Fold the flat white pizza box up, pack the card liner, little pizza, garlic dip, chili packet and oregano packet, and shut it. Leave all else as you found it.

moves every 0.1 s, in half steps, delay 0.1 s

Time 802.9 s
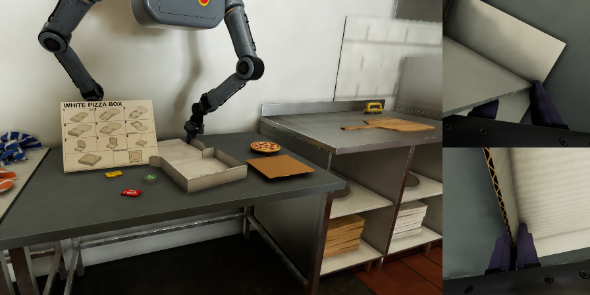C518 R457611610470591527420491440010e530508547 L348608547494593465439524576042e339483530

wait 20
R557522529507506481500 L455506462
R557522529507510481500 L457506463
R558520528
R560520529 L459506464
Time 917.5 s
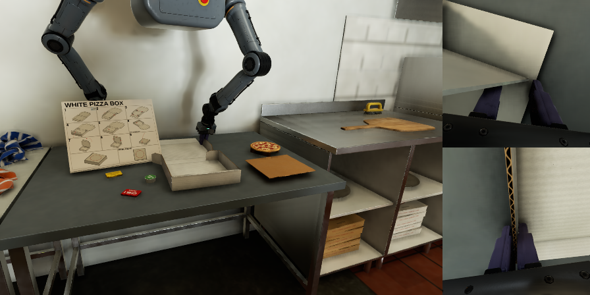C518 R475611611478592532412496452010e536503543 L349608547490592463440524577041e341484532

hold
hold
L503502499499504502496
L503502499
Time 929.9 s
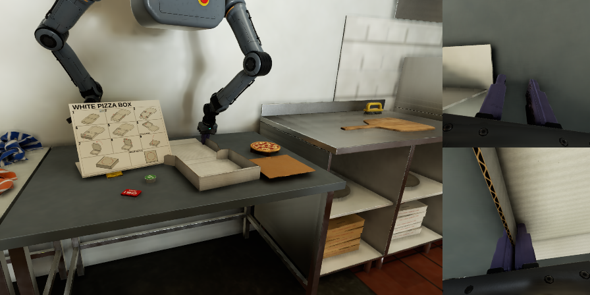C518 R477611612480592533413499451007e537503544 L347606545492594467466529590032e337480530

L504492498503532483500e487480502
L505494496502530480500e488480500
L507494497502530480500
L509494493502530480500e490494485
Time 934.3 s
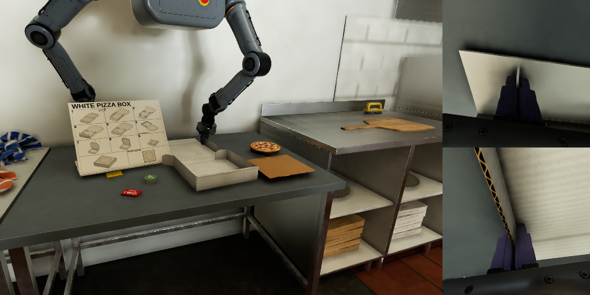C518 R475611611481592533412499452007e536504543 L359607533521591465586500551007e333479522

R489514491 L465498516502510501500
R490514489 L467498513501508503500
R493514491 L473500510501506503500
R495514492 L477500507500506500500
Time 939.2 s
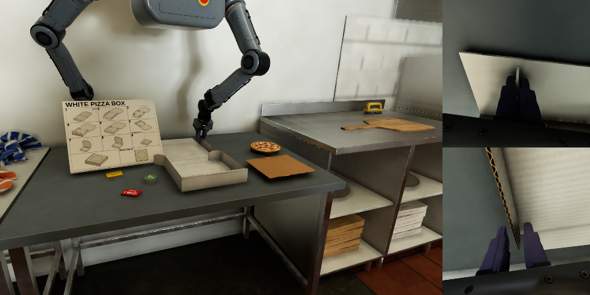C518 R472604609483592536410500457031e535501538 L351606538517591462590501543007e335479528

R538462425490500494500
R542484409487500495500
R546496407485500494500
R547500405486500492500
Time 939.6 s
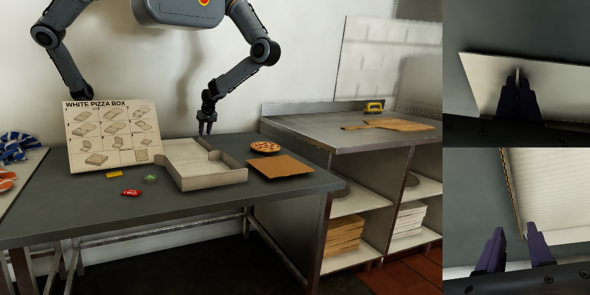C518 R480594594486595529410500456032e543491529 L351606538518591462590500543007e335479528

R549502406486500492500
R547502405485500494500
R547500405485500494500
R548500408484500493500e523456485
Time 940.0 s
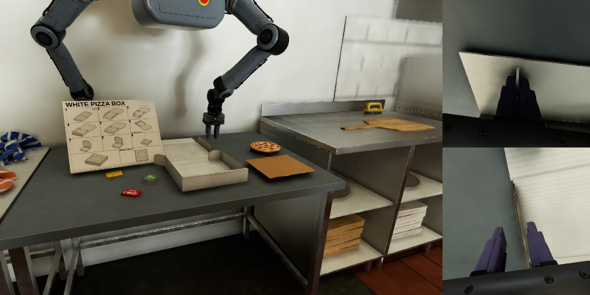C518 R490594573491598518410500456032e548480522 L352607538518591462590500543007e335479528

R546502407484500493500e550470525
R548504408485500494500e569482557
R547506414486500492500e558492560
R530516441490500494500e532508547
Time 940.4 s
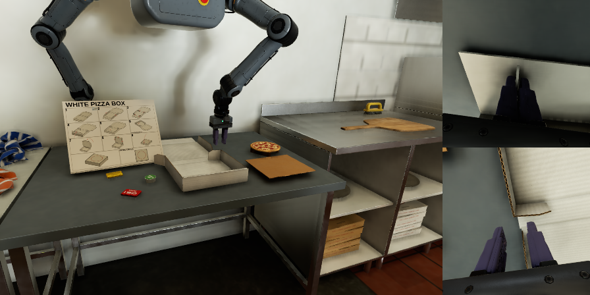C518 R501594552497600507410500456032e558472526 L352607538518591462590501543007e335479528

R511524478e514520536
R501516498498500499500e506516522
hold
hold
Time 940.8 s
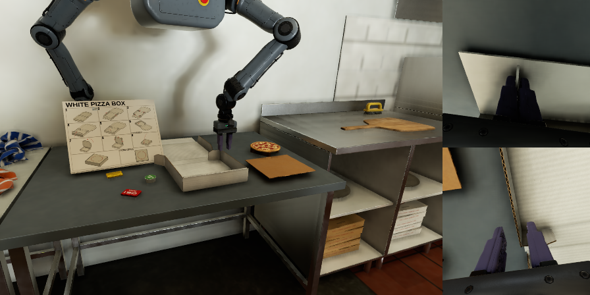C518 R505597544499600502410500456032e562475534 L351606538517591462590501543007e335479528

R498500499
hold
hold
hold
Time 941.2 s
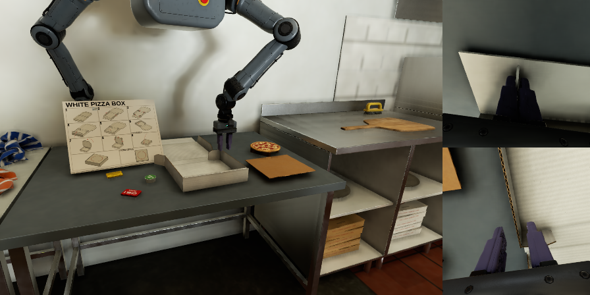C518 R505597544500600502410500456032e562475534 L351606538517591462590501543007e335479528

hold
hold
hold
R499544502497500501494e494534529
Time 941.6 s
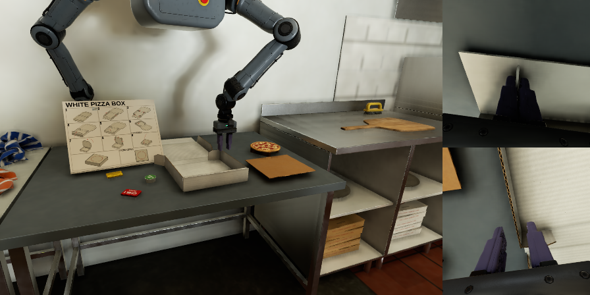C518 R505597544500600502410500456032e562475534 L351607538518591462590500543007e335479528

R499582502e478558538
R499570506
R498538499498498499500
R501518498498498499474
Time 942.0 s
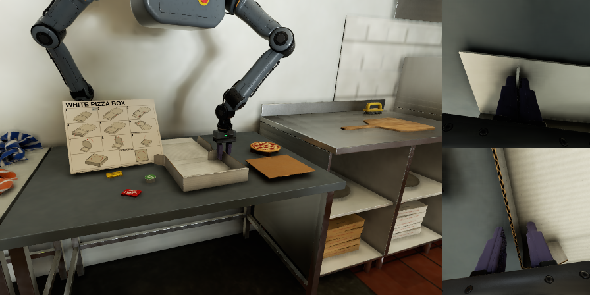C518 R504610544499600501410500456026e559483539 L351606538518591462590500543007e335479528

R500508500
hold
hold
R503506502
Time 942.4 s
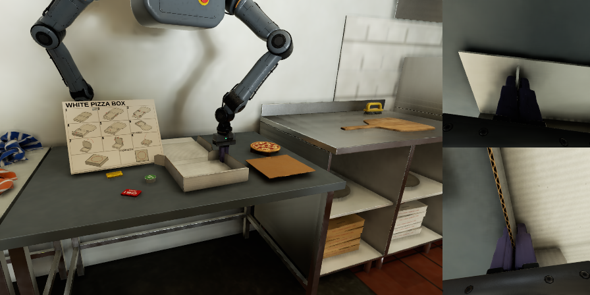C518 R504612544499600500411499455007e557485539 L352607538518591463590499543007e335478527

R503508502
R503512502
R503514502
hold
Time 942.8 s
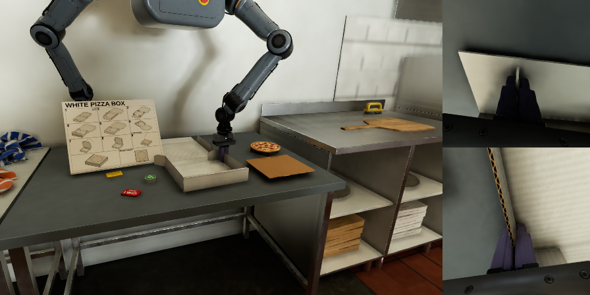C518 R504612544499600500411499455007e558485539 L352607538519591463590499543007e335478527

hold
hold
hold
hold
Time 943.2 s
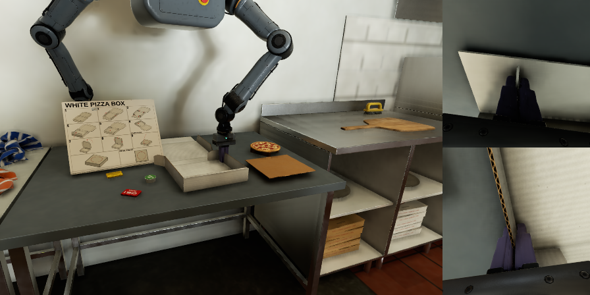C518 R504612544499600500411499455007e558485539 L351607538519591463590499543007e335478527

hold
hold
hold
R508514502 L498498499
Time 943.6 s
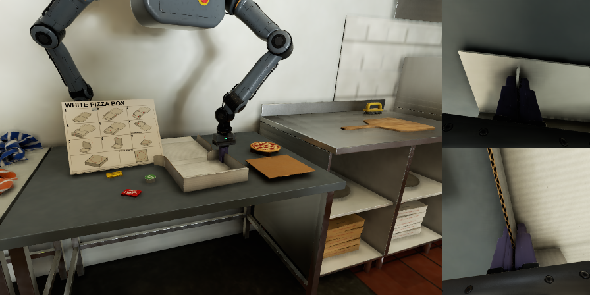C518 R504612544499600499411499455007e558485539 L351607538519591463590499543007e335478527

hold
R510514503 L497498498
R511514502
R511512502 L494498499
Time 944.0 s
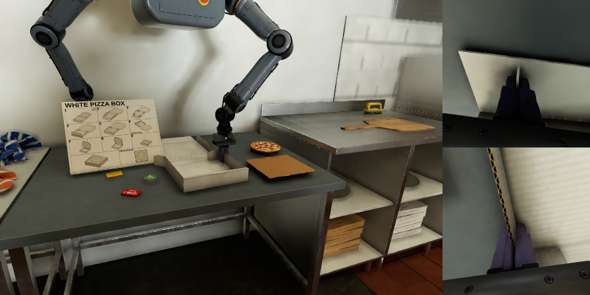C518 R504612544498600499411498455007e558485539 L351607538518591463590499543007e335478527

R512512503
hold
R515512502500502496500 L491498499
hold
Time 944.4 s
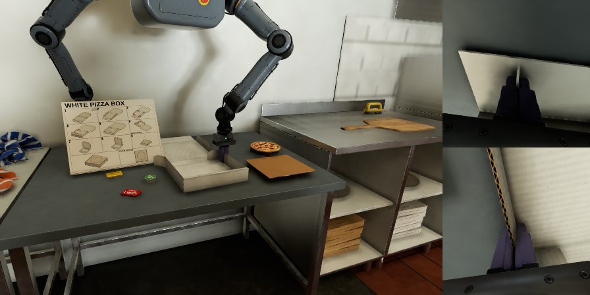C518 R504612544498600499411498455007e558485539 L351607538518591463590500543007e335478527

L491498499
hold
hold
hold
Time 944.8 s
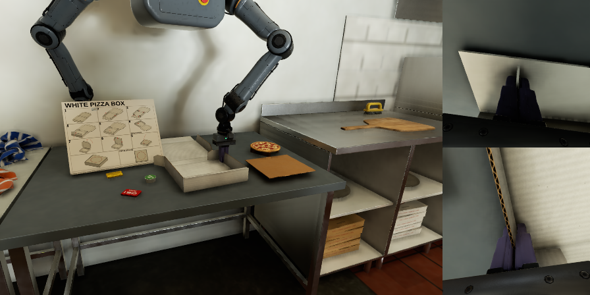C518 R504612544498600499411498455007e558484539 L351607538518591463590499543007e335479527

hold
hold
hold
hold
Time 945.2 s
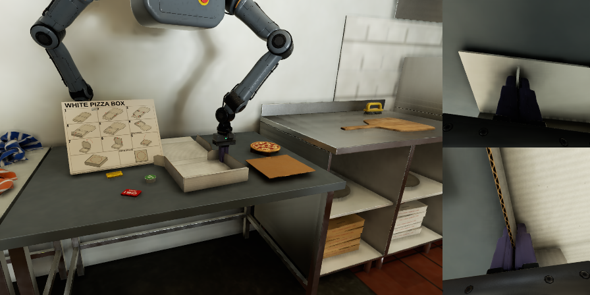C518 R504612544498600499411498455007e558485539 L351607538518591463590500543007e335479527

hold
R518510501 L489498498
R521510501
R522510502 L487498499
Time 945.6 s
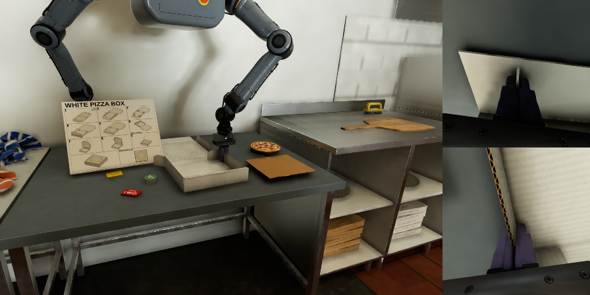C518 R504612544498600499411498455007e558485539 L351607538518591463590500543007e335479528

R524510503 L484498500
R527510502 L482496499
L479496499
R530510501
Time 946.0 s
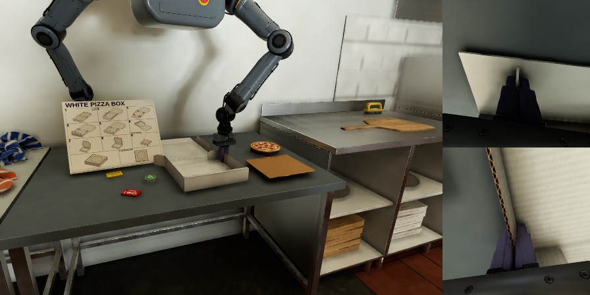C518 R504612544497600499411497455007e558484540 L351607538518591463590500543007e336479528

L475498499
R532510501 L473496498
R534510502
L470496499
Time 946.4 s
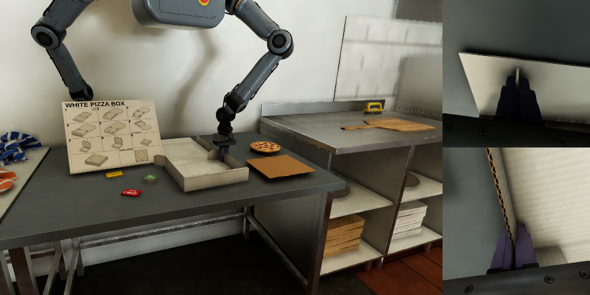C518 R504612544497600499411497455007e558484540 L351607538519591463590499543007e335479528

hold
hold
hold
hold
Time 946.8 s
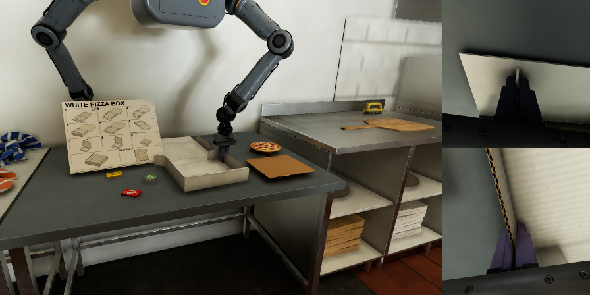C518 R504612544497600499411497455007e558484540 L351607538519591463590499543007e336479528

hold
hold
hold
R533510499
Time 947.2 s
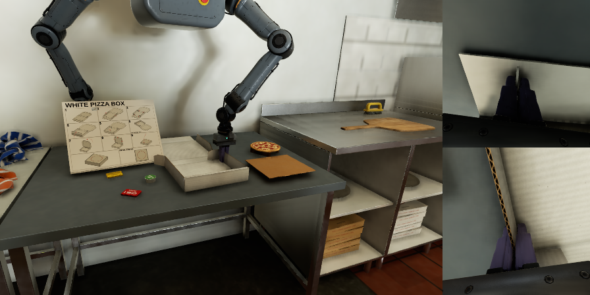C518 R504612545497600499411497455007e558484540 L351607538519591463590499543007e336479528

R534510497501500494500
R536510498501498494500
L469494498
R537512496 L467494497
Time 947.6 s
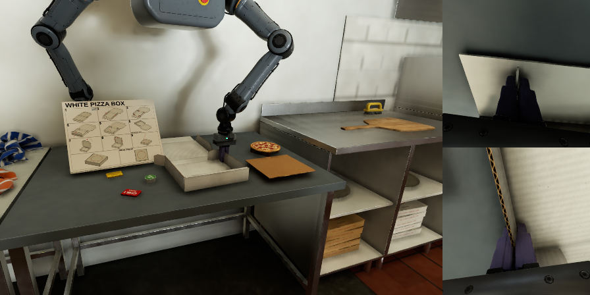C518 R504612545497600499411497455007e558484540 L351607538519591463590499543007e336479528

L466494498
R540512496500498493500 L464494497
L463494499
R541512497 L462494498
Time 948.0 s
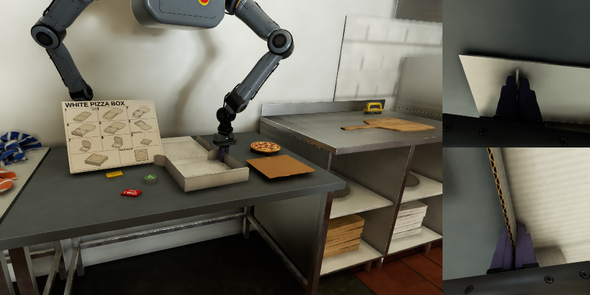C518 R504612544496600499411496454007e558484540 L351607538519591463590499543007e336479528

R543512495
L460492497
R544512496
L459494499
